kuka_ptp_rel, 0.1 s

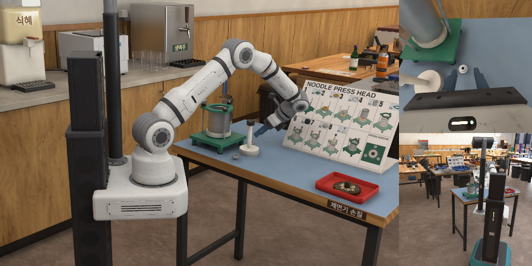R joints -25 48 81 38 79 -133, 506 362 55, -57 40 -72, 61 79 -4, 40. Torso joints 392. Base. Camera 49 -1415 656, 11 94 -32, 99 -11 3

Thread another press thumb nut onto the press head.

PTP_REL {A1 0.53, A2 1.16, A3 -0.15, A4 1.36, A5 1.17, A6 -2.28}
